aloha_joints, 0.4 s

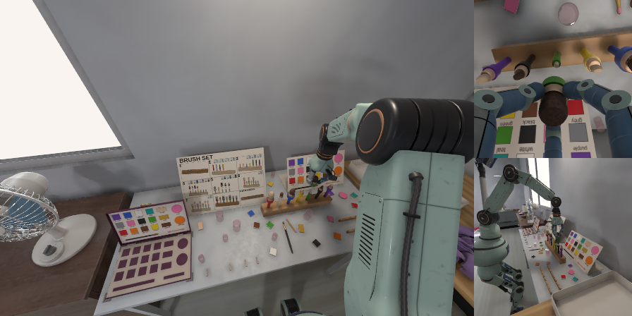R joints 27 28 93 1 51 -80, 452 -254 164, -2 -6 -100, 60 80 -6, 23, tips 0 -18 146, 17 10 146, -18 11 146. Torso joints 255. Base. Camera 56 193 730, 73 -15 -67, -20 -98 0
[0.474, 0.488, 1.615, 0.013, 0.898, -1.402, 0.16, 0.000, -0.018, 0.146, 0.017, 0.010, 0.146, -0.018, 0.011, 0.146, 0.255, 0.000, 0.000, 0.000]

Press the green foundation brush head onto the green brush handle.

[0.483, 0.499, 1.705, 0.020, 0.786, -1.538, 0.06, 0.000, 0.001, 0.135, -0.009, -0.003, 0.130, 0.009, -0.006, 0.129, 0.255, 0.000, 0.000, 0.000]
